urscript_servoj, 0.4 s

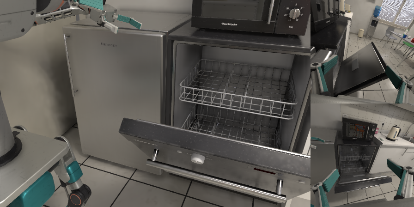R joints 86 33 -53 126 -126 62 -21, 542 52 1058, 32 89 -34, 91 -18 37, 144. L joints -47 8 76 137 -76 65 -73, 293 528 884, 93 -20 -32, -18 -98 6, 144. Torso joints 162. Camera 795 -429 1096, -34 82 -46, 93 38 0
servoj([1.5090, 0.5845, -0.9247, 2.2051, -2.2066, 1.0736, -0.3749]) # right
rq_move(0) # right
servoj([-0.8153, 0.1348, 1.3315, 2.3952, -1.3243, 1.1337, -1.2783]) # left
rq_move(0) # left
set_torso([0.162])

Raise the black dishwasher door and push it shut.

servoj([1.4627, 0.5812, -0.9264, 2.1808, -2.1971, 1.0676, -0.3892]) # right
servoj([-0.8320, 0.1439, 1.2967, 2.3901, -1.3631, 1.1205, -1.2675]) # left
set_torso([0.173])
